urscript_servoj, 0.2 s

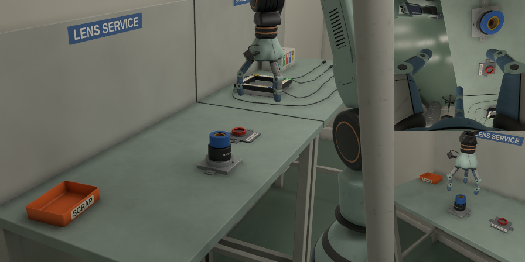R joints 44 8 104 6 61 -9, 315 -295 224, 0 -1 -100, 80 -60 0, 113, tips 0 -65 147, 56 32 147, -55 32 147. Torso joints 261. Base. Camera -167 901 590, 47 -81 -35, -87 -50 -2
servoj([0.7593, 0.1425, 1.8152, 0.1077, 1.0733, -0.1654])
rq_move(52)
set_thumb([0.000, -0.065, 0.147])
set_index([0.056, 0.032, 0.147])
set_middle([-0.055, 0.032, 0.147])
set_torso([0.261])
set_base([0.000, 0.000, 0.0000])

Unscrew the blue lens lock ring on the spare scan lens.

servoj([0.6902, 0.1759, 1.8115, 0.1027, 1.0292, 0.3478])
rq_move(50)
set_index([0.056, 0.033, 0.147])
set_middle([-0.056, 0.033, 0.147])
